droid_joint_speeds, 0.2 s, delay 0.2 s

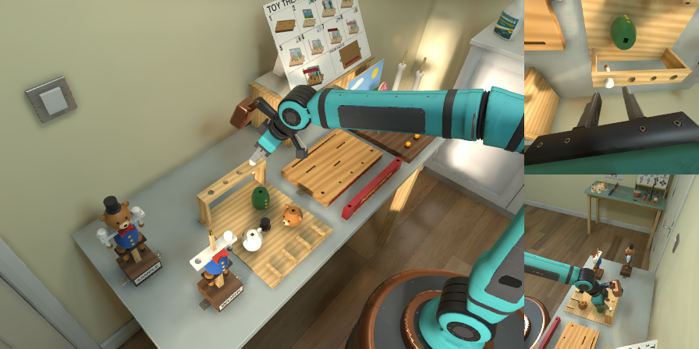R joints -22 -3 111 1 42 -1, 674 248 161, 46 20 -87, -38 92 1, 38. Camera 69 709 875, 54 -42 -73, -62 -79 0

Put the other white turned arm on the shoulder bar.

[0.00, 0.00, 0.00, 0.00, 0.00, 0.00, 0.66]
